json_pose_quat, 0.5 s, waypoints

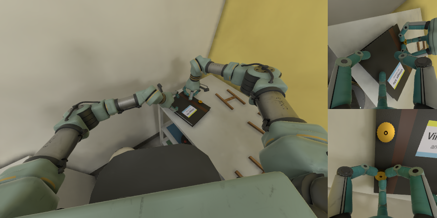R 613 -267 801, 0 0 -100, -19 98 0, 17, tips 0 -20 131, 13 7 131, -13 8 131. L 554 -140 829, 40 -58 -71, 41 -58 70, 64, tips 0 40 146, 35 -20 147, -35 -20 147. Base. Head -8 51. Camera 101 -11 1340, 62 -9 -78, -14 -99 0
{"right": {"position": [0.613, -0.267, 0.801], "rotation": [0.002, -0.097, 0.995, 0.000], "gripper": 0.017, "thumb": [0.000, -0.020, 0.131], "index": [0.013, 0.007, 0.131], "middle": [-0.013, 0.008, 0.131]}, "left": {"position": [0.554, -0.140, 0.829], "rotation": [0.363, 0.882, 0.278, 0.115], "gripper": 0.064, "thumb": [0.000, 0.040, 0.146], "index": [0.035, -0.020, 0.147], "middle": [-0.035, -0.020, 0.147]}, "base": [0.000, 0.000, 0.000], "head": [-0.141, 0.889]}

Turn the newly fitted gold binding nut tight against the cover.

{"right": {"position": [0.616, -0.269, 0.801], "rotation": [0.001, 0.540, 0.842, -0.001], "gripper": 0.001, "thumb": [0.000, -0.007, 0.124], "index": [0.001, -0.002, 0.121], "middle": [-0.001, -0.004, 0.121]}, "left": {"position": [0.553, -0.139, 0.823], "rotation": [0.355, 0.885, 0.280, 0.112], "gripper": 0.072, "thumb": [0.000, 0.040, 0.147], "index": [0.038, -0.026, 0.148], "middle": [-0.038, -0.028, 0.147]}}
